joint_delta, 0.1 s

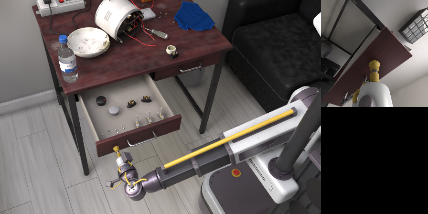R joints -83 70 106 106 -93 -83 145, 325 646 23, 100 1 0, 0 82 57, 40. Torso joints 404. Camera -391 864 1155, 57 -32 -76, -42 -90 6

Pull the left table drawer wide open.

R480522493493541498497500
